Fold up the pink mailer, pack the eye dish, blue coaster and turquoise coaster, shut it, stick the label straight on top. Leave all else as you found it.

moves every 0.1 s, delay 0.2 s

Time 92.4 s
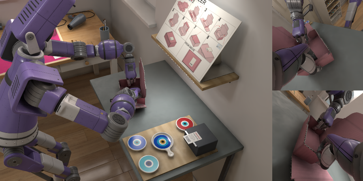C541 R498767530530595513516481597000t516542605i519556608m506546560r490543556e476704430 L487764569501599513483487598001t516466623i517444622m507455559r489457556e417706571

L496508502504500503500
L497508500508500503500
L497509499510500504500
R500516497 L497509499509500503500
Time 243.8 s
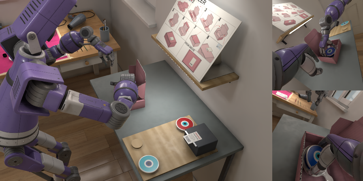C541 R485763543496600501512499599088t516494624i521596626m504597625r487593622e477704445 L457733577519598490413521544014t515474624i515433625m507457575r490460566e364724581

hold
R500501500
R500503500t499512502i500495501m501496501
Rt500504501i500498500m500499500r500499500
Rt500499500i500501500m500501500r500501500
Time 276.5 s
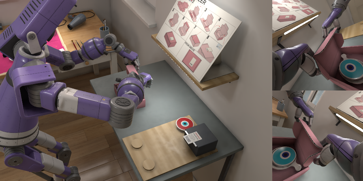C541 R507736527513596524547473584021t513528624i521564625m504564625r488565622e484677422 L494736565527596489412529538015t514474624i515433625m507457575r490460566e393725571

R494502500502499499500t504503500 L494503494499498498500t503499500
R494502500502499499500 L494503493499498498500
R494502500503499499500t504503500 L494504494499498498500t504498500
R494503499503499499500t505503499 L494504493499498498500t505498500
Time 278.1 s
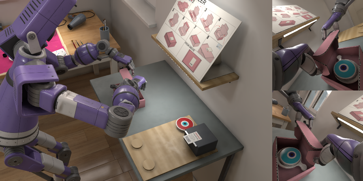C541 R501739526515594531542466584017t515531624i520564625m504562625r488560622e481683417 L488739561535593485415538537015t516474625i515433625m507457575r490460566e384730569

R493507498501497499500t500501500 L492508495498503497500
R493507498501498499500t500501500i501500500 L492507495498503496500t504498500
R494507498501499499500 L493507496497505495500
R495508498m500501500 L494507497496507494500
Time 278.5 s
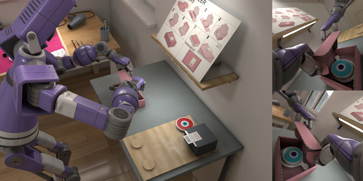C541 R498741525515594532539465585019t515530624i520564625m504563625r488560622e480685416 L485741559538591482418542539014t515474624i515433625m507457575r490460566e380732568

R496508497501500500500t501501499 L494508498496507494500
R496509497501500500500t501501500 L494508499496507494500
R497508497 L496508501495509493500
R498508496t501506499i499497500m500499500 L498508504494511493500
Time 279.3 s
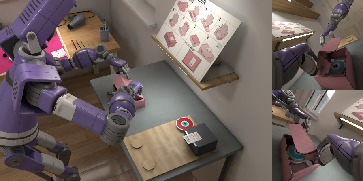C541 R496745523515593534538463584018t516532624i520567626m504563625r488559622e478690413 L482746560546579460439561550014t518473624i515433625m507457575r490460566e380732567

R501506496t499500500 L500510501493501493500t498500500
R501505497 L500510500494501493500t498500500
R501503498m500501500 L500506500496501496500t498500500
Lt498501500
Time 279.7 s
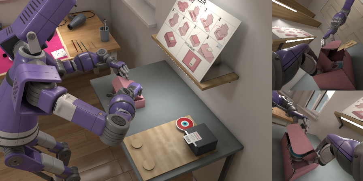C541 R495747522515593534538463584020t515531624i521567626m504563625r488559622e478690413 L482749560553569451448572545013t517473624i515432626m507457575r490460566e382734564

Rt501500500
Lt498502501
Lt498503501
Rt500501499
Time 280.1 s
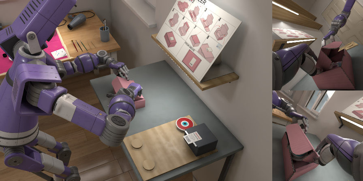C541 R496747522515593534538463584020t516530624i521567626m504564625r488559622e478690413 L482750560553568449449574544013t516472624i515432626m507457575r490460566e382734564

Rt500502499m500499500 L501499497503499502500t498504500
Ri500496499 L502495494506497506500
Rt501504500i500493499 L502495493506498507500i500502499
Rt501505499 L502499496504501505500i500501499
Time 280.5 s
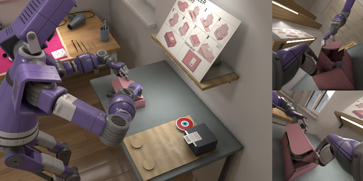C541 R496747522515593534539463584020t515530624i521567625m504563625r488559622e478690413 L482749559552572453446570546016t514475624i515432626m507457575r490460566e381734564

R502493498500500500500t500506499i500494499m500499500 L501504499503504502500i500499500
R503480495t500505499i500495499 L500507499502505502500t502497500i500500501
R495471498502504498500t500505499i500496499 L500507499501504502500t502494499i501506499m500500498r500500499
R480472505505509497500t500505499i500497500m500498500r500499500 Lt501494499i501509498m500500497r500500497
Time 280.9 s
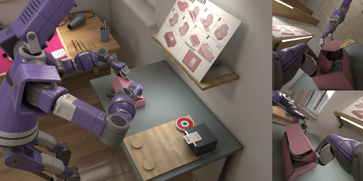C541 R496744521515593534539463584013t515534623i521562625m504562625r488559622e478687411 L482749558546576455444565552016t513475624i515431625m507457575r490460566e382732566

R469477510507513496500t500505498i500497499m500498499r500498500 Li501508498m500500497
R473482510507512496500t499498502i500499501m500497501r500496500 Lm500500497r500500497
Rt500498502i500498501m500496501r500495500e500510507 L500504499m500500497r500500497
Rt500499502r500495500 Lt501497500m500500497
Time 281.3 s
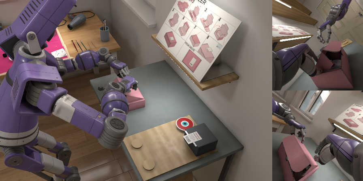C541 R487734524525589538548454575006t515539622i521559624m504560625r488558622e476693412 L482750558545577454444564553013t513473624i515433625m507456571r490460563e383732567

Rt500504500i500495500m500494500r500495500 Li501506499m500500497r500500497
R500500500t500505500i500494500m500494500 Lt501498500m500500497r500499498
Rt500505500i500494500m500494500 Lt501499500i501505499
Rt500503499i500496499m500498499 Lt501500500i501504499
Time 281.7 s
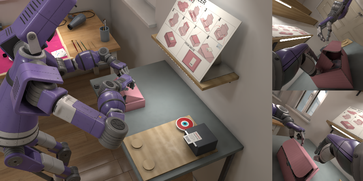C541 R486733524526588539549453573000t515539624i521555626m504554626r488551622e477694413 L482750558545577454444564553013t513473624i515433625m507456567r490460560e383732567

Rt501514495i500491497m500495498 L500500500m500500501
Rt503525489i499485493m501492496 Lr500500501
Rt504530485i498482491m501491495
hold
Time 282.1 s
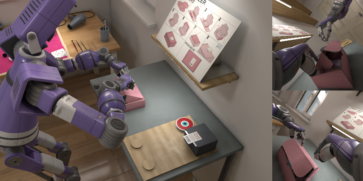C541 R486733524526588539549453573000t515544623i521552626m504550625r488551622e477694413 L482750559545577454444564553014t514474624i515433625m507456567r490459559e383732567

Rt504525486i498483492
R498499501501501499500t502518491i497488495m499495498 L500503499t500497500i501507499
R492495502502503498500t501509495i499492497m499497499 L500505498t500497499m500500499r500499499
R482493505504507497500t501500499i501496499m499500500 L500507497501501499500
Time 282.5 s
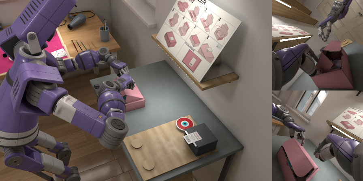C541 R486733524527588539549453573000t514547622i520553626m504549624r488551622e476694413 L482750559545577454444564553014t514474624i515433625m507456567r490459560e383732567

R470495507505511496500t500496500i499499500m500501501 Lt500498500i500505499
R461501509507513494500 Lt501499500
R455508508507515493500e482548540
R458517507507515493500e476548540 Lt501501500i501504499m500500501r500501501
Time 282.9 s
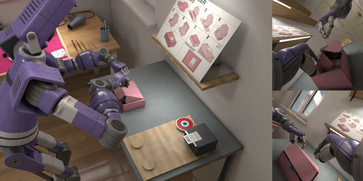C541 R475731527537583541555445563000t514543622i522553626m503550625r488551622e474705421 L482750558545577454445564553012t513472624i515433625m507456566r490458559e383732566

R464526506507514493500t500501500e471544534 Li501503499
R475532505506511494500m500499499e471536523 Lm499500502r500501502
R487534504505508494500i500498499e477525513 Lt501500500i501506499r500500501
R495532503503506496500e483517508 Lt500498500i501509498m500499500r500499499
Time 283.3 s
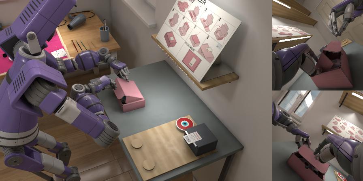C541 R462739529552575540560434546000t514543623i522552626m503550626r488551622e464722434 L482750558545577454445564554012t513472623i515433625m507456568r490459560e383732566

R500518501t501502500m501499500 Lm500500499
R500507500
Li501507499m500500499
R501500500500500500500m500499499
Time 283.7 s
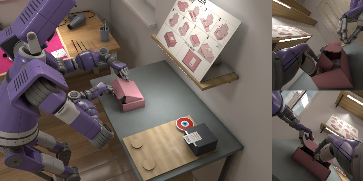C541 R461748530557572539560431541000t514543623i522552626m504550626r488551622e459726436 L482750558545577454445564554012t513472623i515433625m506456567r490458559e383732566

R503500501i499498499
R510501504 Lm500500499r500500499
R514502505 Lt500499500i501506499
R514503505 Lt501500500i501505499
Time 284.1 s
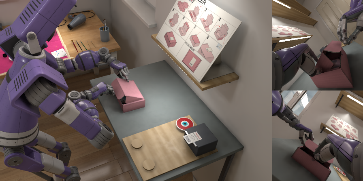C541 R462748530557572539559431541000t514543623i522552625m504550625r488551622e459726436 L482750558545577454445564554012t513472623i515434625m507456566r490458559e383732566

R513504504 Li501504499
R512505504 Lt501501500i501503499m500500501r500500501
R511505504 Lm500500502r500501502
R510505503 Lt501500500i501506499
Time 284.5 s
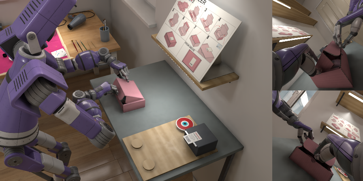C541 R467749532557572539560431541000t514543623i522552625m504550625r488550621e461725436 L482750558545577454445564554012t513472623i515433625m507456566r490458559e383732566

R508504503e504497502 Lt501498500i501509498m500499500r499500500
R505503501 Lm500500499r500499499
hold
Lt501499500i501506499
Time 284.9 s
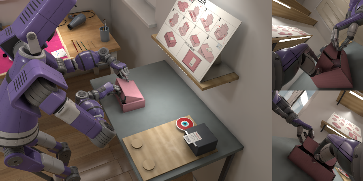C541 R470751533557572539559431541000t514543623i522552625m504549625r488550622e462724437 L482750558545577454445564554012t513471623i515434625m507456567r490458560e383732566

hold
L500505499500501501500
R501503500500500500500 L500505499500503502500r500500499
R502505500 L500506499501505502500i502508498
R502505501 L500506499502505502500m500500501r500501501
R502504501 L501506499503506503500
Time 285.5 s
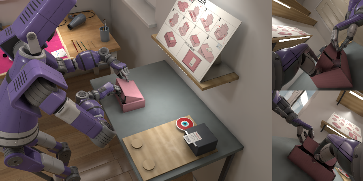C541 R470751533557572540559430541000t514543623i522552625m504549625r488550622e461724437 L482750558543577453446564555011t513471623i515434625m507456566r490458559e384731567

R501503500 L500507498504507504500i501508498m500500502
L500507497505507505500r500500502
R501501500 L500508497506507505500t501498500i501506499m500500502
R500499500 L500508497507507506500
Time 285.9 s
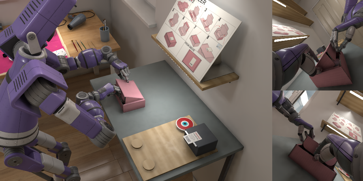C541 R470753533557572539559430541000t514543623i522552625m504549625r488550621e461725437 L482751558537580453449560562010t514470623i515434625m507456568r490459560e388729570

R497497499 L499509497509507507500t501498500m500500502r500500501
R495495498 L499508496510507507500
R494494497 L500508496511507507500
R494490497 L500508496509506507500
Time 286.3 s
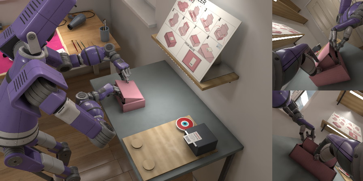C541 R469752533557572539559431541000t515543623i522552625m504548624r488549621e461725437 L482751558528587459451550571008t515468623i515434625m507457569r490459562e392725572

R494482497e504496501 L499508496506504505500
R498476499498499502500 L498508497
R507479503495499507500
R515486505491498512500
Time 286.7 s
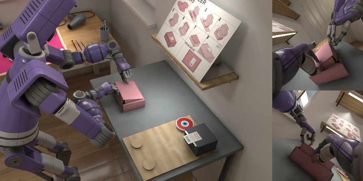C541 R466747532557572540559431541000t514543623i522552625m504550625r488551622e462724437 L482751558521592466452540578008t516468623i515435624m507457570r490459562e395723574

R519492507490497514500
R516495506492497512500
R510497503495498507500
hold
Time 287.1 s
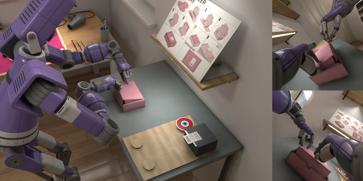C541 R472742534544584532568446550000t514543623i522552625m504550625r488551622e467718437 L482751558520592466452540578008t516468623i515434624m507457570r490459562e395723574

R500500500500500500500
R500500500e502498501
hold
hold
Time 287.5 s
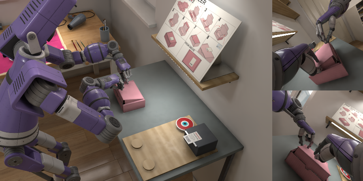C541 R473742534540587530569450552000t514543623i522552625m504550625r488551622e468717437 L482751558520592466452540578008t516468623i515434624m507457570r490459562e395723574

R503505501
R506509502
R508512502
R507511502 L498506497
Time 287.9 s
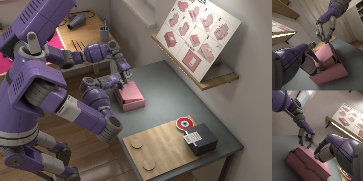C541 R474743534540587530569450552000t514543623i522552625m504550625r488551622e468717437 L482751558520592466452540578008t516468623i515434624m507457570r490459562e395723574

R505513501 L497499499
R501515500t501506498i499494498m500497499 L495490502501499501500
R499517500t502516493i499488495m501494497 L493485508500493500500
R498515500t502519491i498486494m501493496e497503500 L491485513500487499500t501497500i500503500
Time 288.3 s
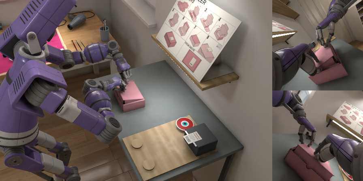C541 R476747535540586530569450552000t515544623i522553626m504550625r488551622e467718436 L481751558519592466452539579006t515469623i516438624m507457570r490459562e394723574

R499513500t501510496i499492497m501496498 L489489514499484499500t500504501i499495501m499500502r500501502
R500508500t500499500i499498500m500499500 L493494509499489499500t500500501i499498501m499500504r500501504
Rt501501500i499496499m500498499 Lt499503501i499496501
Rt501502499i498495498 Lm500500502
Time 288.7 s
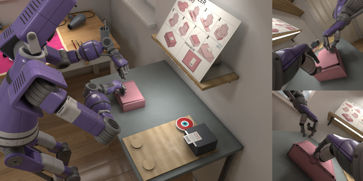C541 R475753535540586530569450552000t514547622i523552626m504550625r488551622e466719436 L478745563526592470440540569007t515469624i516438624m506457571r490459563e384725576

R500500500t501504498i498494497
R500500500t501506498i498493497m500497498 L500500500
Rt502508498i499492497
Rt502509498i499492497
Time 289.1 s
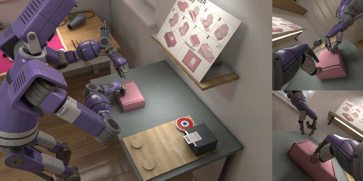C541 R476753535540587530569450552000t514546622i522552626m504550625r488551622e466719436 L478745563527592470439540568009t515470624i515436625m506457574r490460566e384725576

Rt502510496i499491496m501496498
Rt502508497i499492497
R500502500t501499500i499497499m500499500 L498498502500498500500
R500504500t501498500 L496496505500494500500
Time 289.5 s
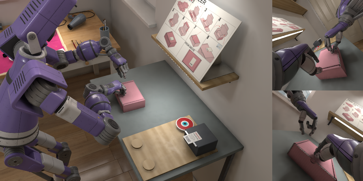C541 R476753535540587530569450552000t514547622i522553626m504550625r488551622e466719436 L478745563527592470439540568009t515470624i515436625m506457574r490460566e384725576

R499504500t500497500i499497499 L493494509500489499500
Ri500497499 L491494511499486499500
L490492513499483499500
Rt501505498i500493497m500497498 L489492513499482499500
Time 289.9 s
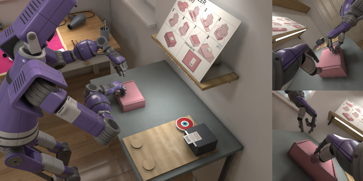C541 R476753535540586530569450552000t514546622i522554626m504551626r488551622e466720436 L476743566531591473431541559009t515470624i515436625m506457574r490460566e378726576

Rt502515493i499487495m501494497 L489492513499483498500
Rt502516492i499487495m501494497 L489492513499483498500
R500502500t503518491i497487494m501493496 L492494509499488499500
Rt503518491i496488494
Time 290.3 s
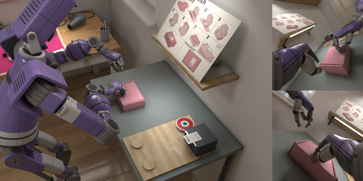C541 R476754535540586530569450552000t514548621i524550625m504550625r488551622e466720436 L471739572539590481419543540009t515470624i515436625m506457574r490460566e367728576

Rt503519491m501492496 L500500501500499500500
Rt504519491i497488494
Rt504520490i496487494
Rt504520489m501491495
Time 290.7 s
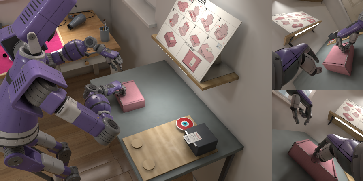C541 R476754535540586530569450552000t514551620i525547624m504551625r488551622e466720436 L471739573540590482417544536009t515470624i515436625m506457574r490460566e365729575

R500488500t502510494i496494497m501493496
R500470499t502503498i499495499m501495498
R509462491500501500500t501498500i500499500m500499499r499503500e513484494
R521469479499502501500t499483503i500510503m499511502r499511500e515479480
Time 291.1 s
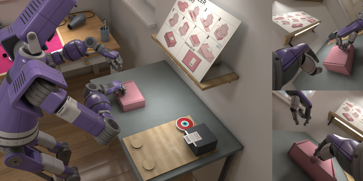C541 R476748535540587530569450552000t515555618i523547624m504550625r488551622e467719436 L471739573540590482417544536009t515470624i515436625m506457574r490460566e365729575

R532481468499503502500t499475504i500521503m499517501r500515500e512477466
R536491463499503502500t499470504i501522503m499519502r500518500e507477458
R538496461499503502500t499471504i502522503m501512500r501511500e504476456
R540498459499504502500t499486501i500513500m501508500r500507500e501475456
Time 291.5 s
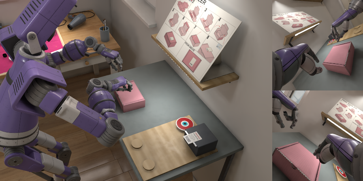C541 R486739523539588528572452550013t513535622i523561628m503564626r487566622e472710425 L471738573540590482418544536009t515470624i515436625m506457574r490460566e365729575

R540498459499504502500t500494501i499508499e498475458
R540497460499503502500t501498501i499507499e495474461
R540497459499503502500i499505498e493474464
R539498459499504502500t501501501i499504499e492476468
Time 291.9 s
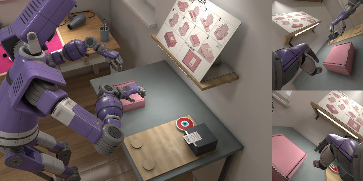C541 R503739507538589525576455547036t513520623i523571628m504572626r487572622e471699407 L471738573540590482418544536009t515470624i515436625m506457574r490460566e365729575

R539498460499504502500t501501501i499500498e492477472
R539498460498504502500
R539497459498503502500t502500500i499498498
R540497458499503502500
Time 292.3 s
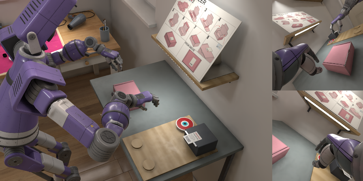C541 R518738490536591521579458544037t514521624i522573626m504572626r487572622e468690396 L471739573540590482418544536009t515470624i515436625m506457574r490460566e365729575

R539497460499503502500t501500500
R539498460499504502500
R539498460499504502500
R540497459499504502500
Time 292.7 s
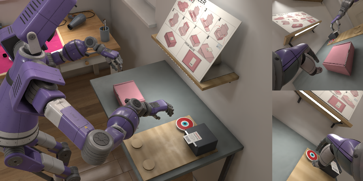C541 R534737473534592518582461542036t515521624i521572625m504572626r487572622e465683389 L471739573540590482418544536009t515470624i515436625m506457574r490460566e365729575

R540497459499503502500e500488497
R539498460499503502500
R533504466499503501500
R523515477499503501500
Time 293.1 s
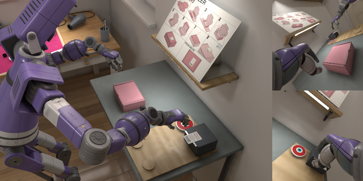C541 R551736456532593515585464538036t515521624i521572625m504572626r487572622e464679388 L471738573540590482418544536009t515470624i515436625m506457574r490460566e365728575

R512515487
R505508494
R501501499
hold
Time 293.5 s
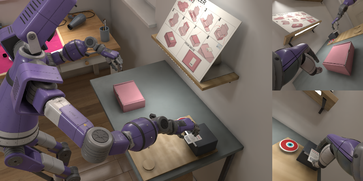C541 R557740449532594514587466536036t515521624i521572625m504572626r487572622e465680389 L471739573540590482417544536009t515470624i515436625m506457574r490460566e365729575

hold
R501506499
R501514497
R502518497
R502516498
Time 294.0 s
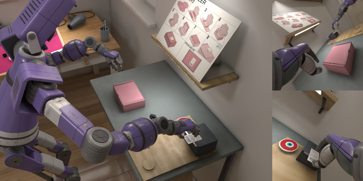C541 R557742449532594514587465536036t515521624i521572625m504572626r487572622e466681390 L471739573540590482417544536009t515470624i515436625m506457574r490460566e365729575

R504512500500501500500
R507507502
R509502504
R510500504m500498499r500498500
